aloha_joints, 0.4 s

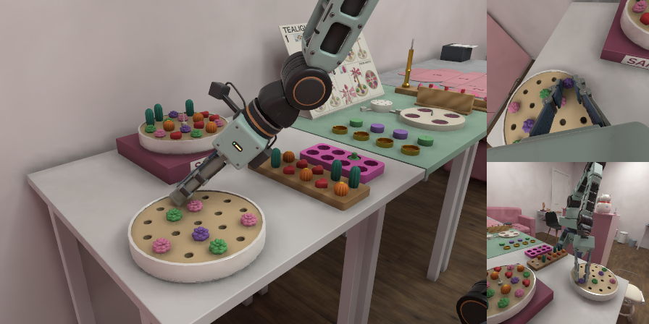R joints -58 50 -17 109 -3 -22 20, 520 434 55, 58 41 -70, 58 -82 0, 25. Torso joints 333. Camera 3 754 377, 68 -60 -41, -67 -74 -2
[-1.011, 0.871, -0.295, 1.904, -0.054, -0.380, 0.353, 0.18, 0.333]

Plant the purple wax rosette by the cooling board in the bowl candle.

[-1.011, 0.873, -0.295, 1.903, -0.054, -0.382, 0.353, 0.29, 0.333]
